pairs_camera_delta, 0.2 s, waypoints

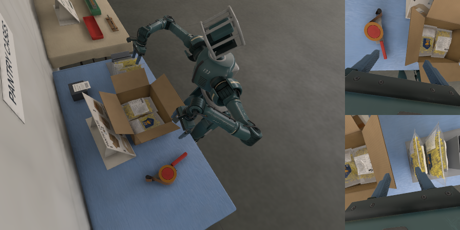R -263 -392 1439, -40 66 64, -44 -75 50, 62. L 24 59 1050, -40 47 79, -31 -88 37, 110. Base. Camera 1240, 11 -58 -81

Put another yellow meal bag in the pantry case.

R: position x=-33 y=-72 z=+69 rotation rx=+0.8 ry=+0.5 rz=-0.5 | L: position x=+0 y=+0 z=+0 rotation rx=+0.1 ry=+0.1 rz=+0.1 | base forward=+0 left=+0 turn_left=+0.0
